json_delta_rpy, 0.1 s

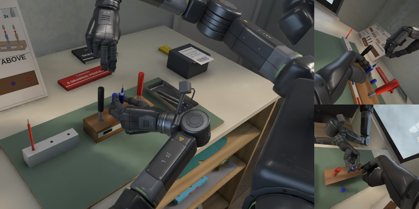R 550 -109 981, 1 0 -100, -52 86 0, 1, tips 16 39 124, 25 56 126, 6 54 125, -10 42 56, -22 41 51. L 501 -104 892, 85 -49 -21, -50 -87 1, 8, tips 14 -35 124, 24 -57 125, 6 -59 125, -10 -43 56, -22 -42 51. Base. Camera 136 432 1376, 35 -72 -60, -85 -51 12

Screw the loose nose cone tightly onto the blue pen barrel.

{"right": {"position": {"x": -11.8, "y": 0.7, "z": -0.7}, "rotation": {"roll": -0.2, "pitch": 0.0, "yaw": 8.7}, "grip": 0.00}, "left": {"grip": 0.00}}
